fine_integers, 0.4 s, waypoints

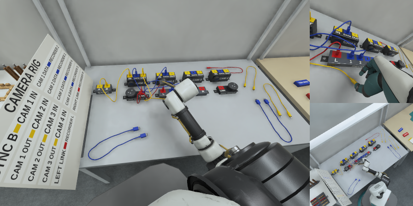R 419 -386 834, 7 5 -100, 61 -79 0, 12, tips 15 27 125, 15 66 126, 6 43 74, -10 40 66, -22 39 60. Base. Head -29 50. Camera 87 -41 1403, 52 -31 -80, -48 -88 3
41927,-38569,83444,-29489,-10022,-1222,1240,1499,2717,12456,1529,6592,12563,647,4322,7407,-1021,3976,6587,-2160,3908,5963,0,0,0,-4992,8669

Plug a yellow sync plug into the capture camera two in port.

42414,-38386,80884,-29948,-8638,-1235,1266,1495,2768,12458,1518,6585,12563,641,4315,7409,-1036,3999,6513,-2112,3908,5899,5,-8,1,-4995,8668
